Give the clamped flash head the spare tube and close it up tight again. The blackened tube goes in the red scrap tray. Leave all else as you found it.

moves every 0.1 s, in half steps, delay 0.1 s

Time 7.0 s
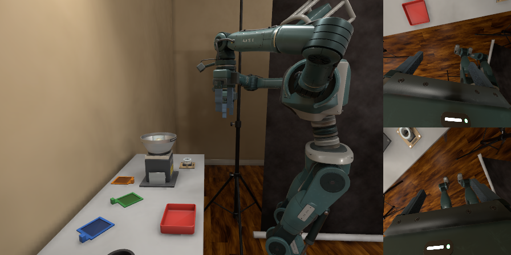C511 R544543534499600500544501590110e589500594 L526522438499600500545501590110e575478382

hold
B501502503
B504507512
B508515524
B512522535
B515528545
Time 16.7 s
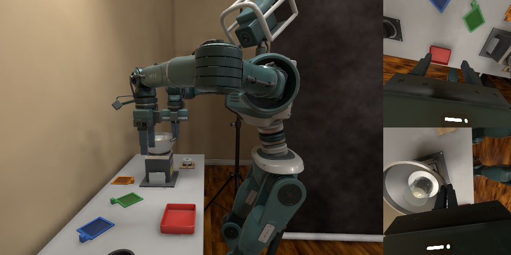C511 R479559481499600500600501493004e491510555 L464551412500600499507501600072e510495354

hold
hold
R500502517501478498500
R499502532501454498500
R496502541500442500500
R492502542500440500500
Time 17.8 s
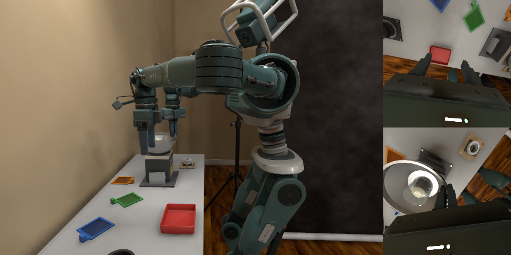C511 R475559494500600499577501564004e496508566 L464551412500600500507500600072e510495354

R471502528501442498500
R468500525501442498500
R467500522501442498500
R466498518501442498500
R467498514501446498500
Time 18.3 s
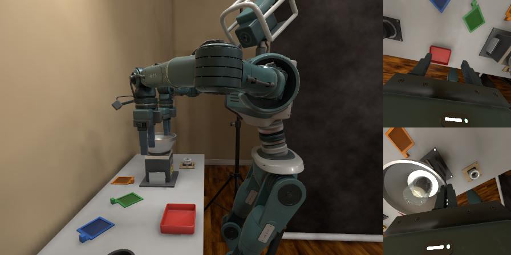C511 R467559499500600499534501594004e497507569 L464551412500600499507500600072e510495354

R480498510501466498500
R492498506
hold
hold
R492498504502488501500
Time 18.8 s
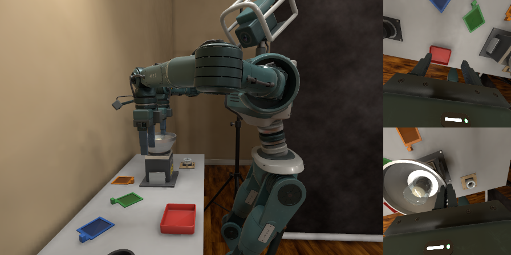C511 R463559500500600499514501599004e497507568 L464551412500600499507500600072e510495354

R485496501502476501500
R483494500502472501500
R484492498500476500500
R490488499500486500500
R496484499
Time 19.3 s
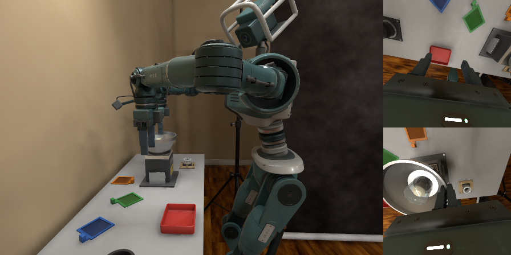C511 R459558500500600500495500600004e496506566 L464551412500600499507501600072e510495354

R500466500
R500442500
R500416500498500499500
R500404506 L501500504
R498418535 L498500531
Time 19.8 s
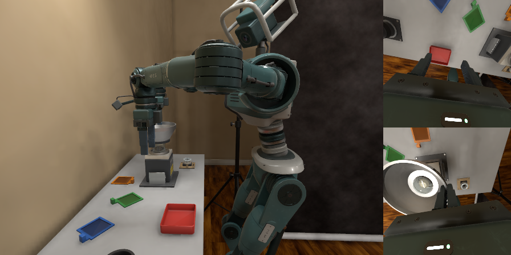C511 R459543500500600500494500600004e495501566 L464551412500600499507501600072e510495354

R495444568 L497500563
R494474595 L495502592
R494494606 L492502606
R494506608 L492502612e433488576
R494508608 L494502612502500501500e437488584
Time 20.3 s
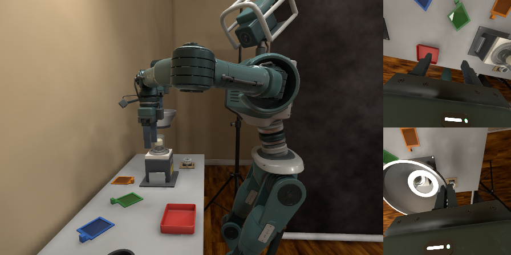C511 R458534521500600500494500600004e502496577 L462551432500600499507501600072e498494365

R494512608 L495502611e444492586
R494520606 L495502611e449498590
R494540595 L493502610e456498595
R494558583 L493500610e463498599
R498582561 L495502611e471498600
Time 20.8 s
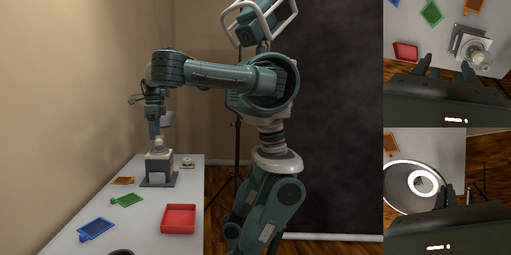C511 R456541548500600500494500600004e515499591 L460552461501600499507501600072e483492389

R499594540 L494502606
R500604519 L495502587
R500608506500500500500 L496502564
R501608498e498532495 L498500535
R501604498 L500500513
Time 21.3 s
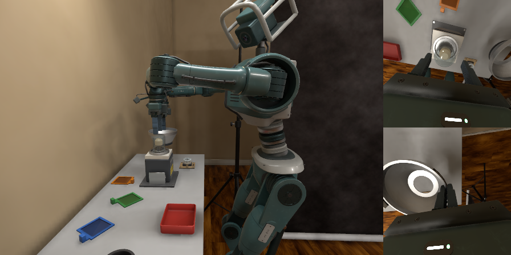C511 R455567556500600500495500600004e520509594 L459552484501600499507501600072e478492412

R502596501
R503586499
R501562498
R500536500
R500520500500500500500
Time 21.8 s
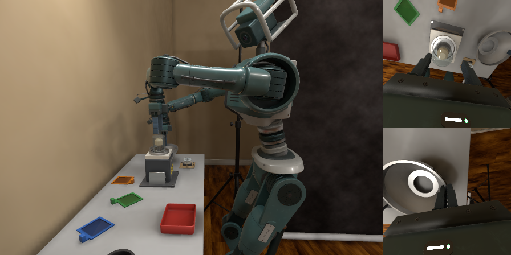C511 R455589556500600500495500600004e519517592 L459552485500600500507500600072e478492414

R501516498
R501510498
hold
hold
R500500500500500500500
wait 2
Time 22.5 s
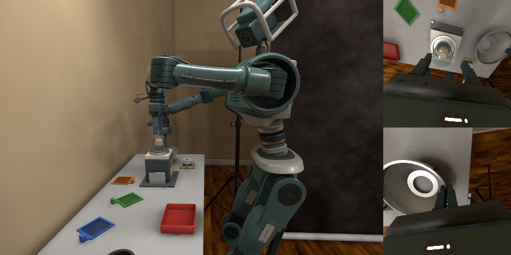C511 R455592556500600499495501600004e519518592 L459552485500600500507500600072e478492414

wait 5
R500500500500500500520 L504514489500498500500
L507532479
L506552483500498500500
R500496500 L503562492
R500482500 L500556500
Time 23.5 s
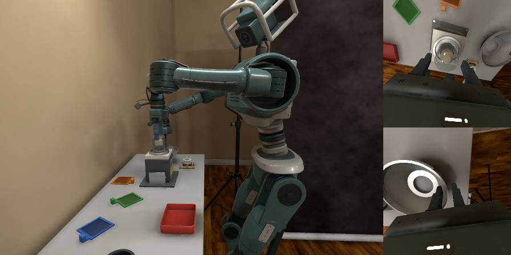C511 R455592556500600499495501600024e519518592 L460560482500600500505500600072e478496411

R500462500 L500538500
R502442501 L500520500
R502430501 L500508500500500500480
R500438500 L500500500
R498458499501500498500
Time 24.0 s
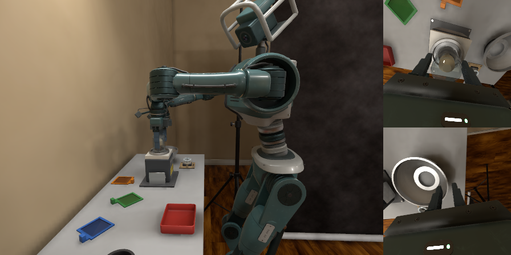C511 R455578556499600499495500600024e520514593 L460567482500600499505501600066e478501411

R500480500
hold
R500500500
L500500500500500500493
hold
R500500500
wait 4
R501490485500530500500 L500484500
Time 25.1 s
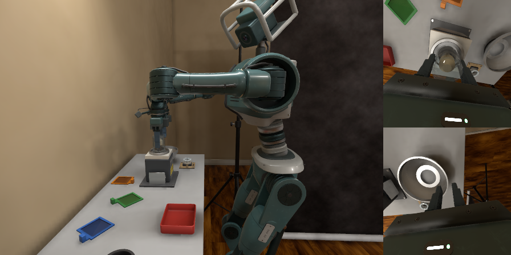C511 R455575556500600500495500600024e520512594 L460567482500600500505500600057e478501411

R501480466502564501504 L500466500
R503472450501590503500 L500442500e502466494
R503468444501604503500 L499426496e504454495
R503466444499612502500 L497420480
R504466442500614500503 L497432454
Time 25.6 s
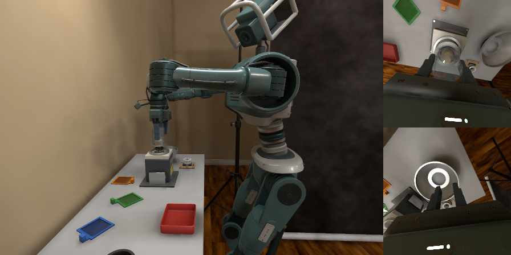C511 R456569547500600500552500586028e517511591 L460556481500600500505500600057e478494410

R502466439500614500500e472486477 L494468426
R503470437502614501500e471486475 L493506406
R502472439502614501500 L492526397
R502476439500614500504 L492528395
R504476440499614502500 L492526395
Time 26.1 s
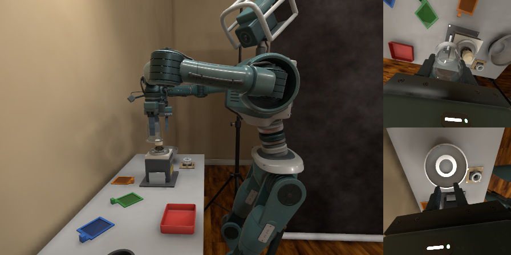C511 R457561531500600500600500499031e509509585 L458550462500600500505500600057e482491392

R505478438501614503500 L492526397
R505482438502612501500 L494532398e544510424
R503486437500614500504 L493538400
R503488437499614502500 L493548406
R504490436501614503500 L494560415
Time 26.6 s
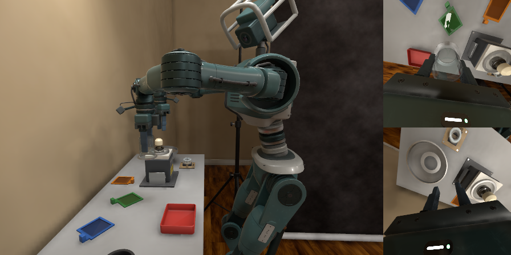C511 R458556515500600500550500414039e502510576 L457558435500600500505500600057e493496370

R504492434502614501500 L494574428
R504494434500614500504 L495586441
R504498436499612502500 L496596456
R504500434499612502500 L497598471e502534501
R502502433502614501500 L499594485e495532509
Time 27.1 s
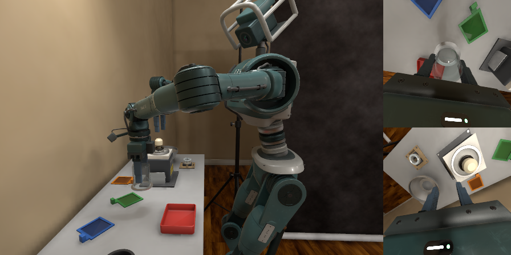C511 R460554497500600500451500413043e494511563 L455579417500600500505500600057e501505362

R504502436502610501503 L500582494e492526512
R504504446500592500500 L501558498
R503502461499568502500 L501532503
R501500479499538502500 L501520503
R500500494500514500500 L500516500
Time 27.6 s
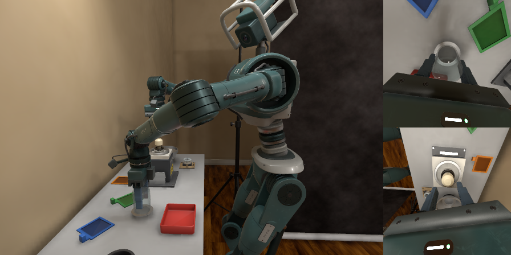C511 R460554482500600500402500481046e490512550 L455597415500600500505500600057e499511364

L500510500
hold
hold
R498518499 L500502500500500500515
R498538499
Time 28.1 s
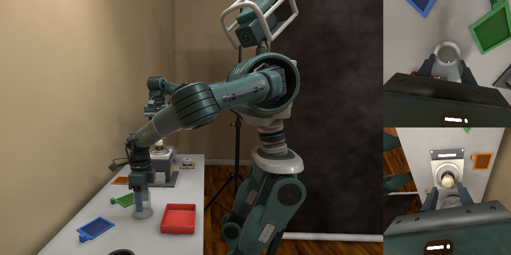C511 R461554481500600500401500487046e490512549 L455600415500600500505500600057e499512364

R499550502
R497550501 L500496500
R500544500 L500476500
R500532500 L500452500
R500516500 L500432500
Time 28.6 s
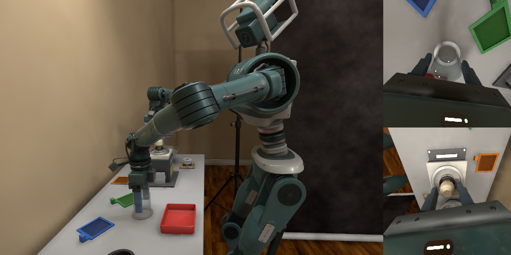C511 R460566481500600500401500487046e491518549 L455598415500600500505500600072e499512364

R500506500500500500481 L500422500
R500500500 L500432500
L498452499
L500476500
L500490500
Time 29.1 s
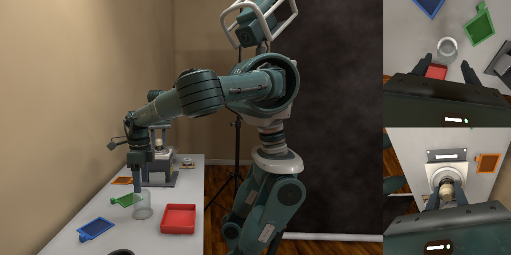C511 R460568481500600500401500487032e491519549 L455581415500600500505500600072e502506361

hold
R502498501500500500492
hold
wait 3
R500498500500470500500
R500498500500438500500
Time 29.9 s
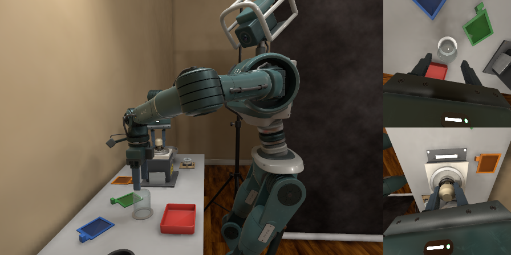C511 R460568481500600500401500487032e491519550 L455580415500600500505500600072e502505360

R500498500500410500500
R500498500498392499500
R500498500499382497500
R500498500499380497500
R500498500499380497500
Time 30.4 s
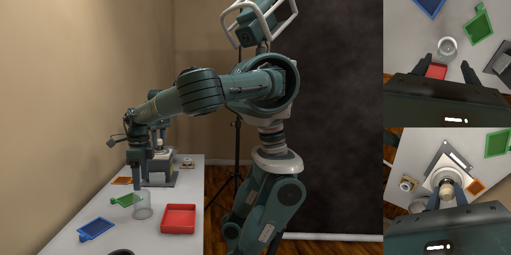C511 R460568481500600500442500419032e491516550 L455580415500600500505500600072e502505361

R500498500501380498500
R500498500498382499500
R500498500499382497500
R499498497501380498500
R499498497499380497500
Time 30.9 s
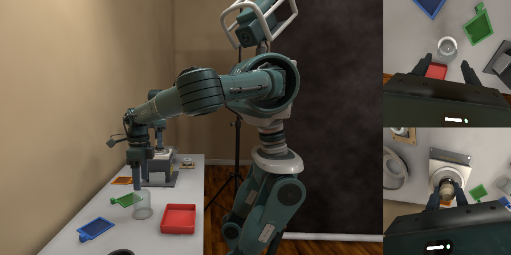C511 R460568481500600500545500411032e490513550 L455580415500600500505500600072e502505361

R499498497499380497500
R501498498499380497500
R501498498499380497500
R501498498499380497500
R501498498499380496500
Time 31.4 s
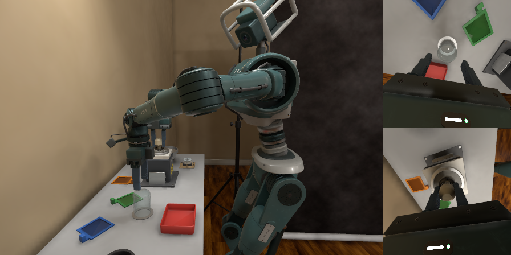C511 R460568481499600500600501500032e490511550 L455580415500600500505500600072e502505361

R501498498499380496500
R501498498499380496500
R501498498501380496500
R501498498501380498500
R501498498501380498500
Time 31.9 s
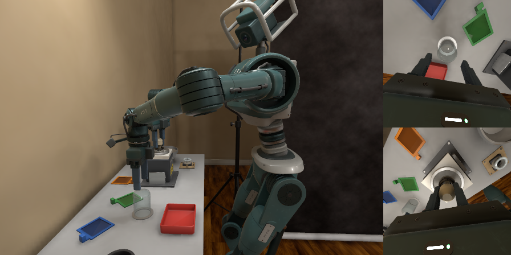C511 R460567481499600499546501589032e490509551 L455580415500600500505500600072e502505361

R501498498501380498500
R501498498501384498500
R501498498503400499500
R501498498503422499500
R501498498501456498500
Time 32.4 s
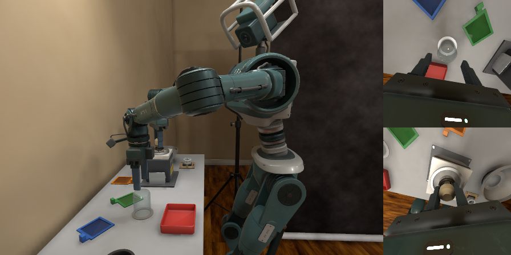C511 R460567481500600499447500585032e490508551 L455580415500600500505500600072e502505361

R500498500500484500500
hold
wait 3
R501496498
hold
hold
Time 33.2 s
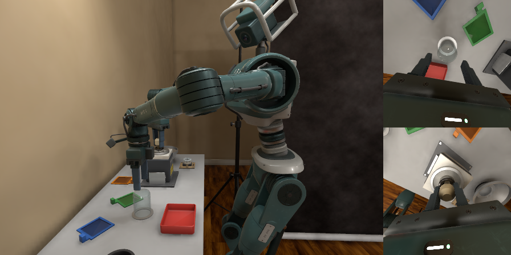C511 R460567481500600500431500573032e490508550 L455580415500600500505500600072e502505361

R501496498500500500510
R501496498500500500508
hold
hold
R499502502500516500500
R499500502500544500500
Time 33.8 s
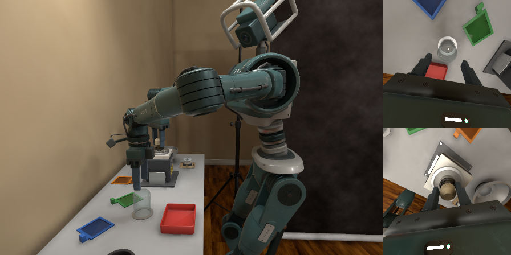C511 R460567481500600500431500573040e490507550 L455580415500600500505500600072e502505360

R500500500502574501500
R500500500502600501500
R500502500500614500500
R499500502499618502500
R499500502501620503500
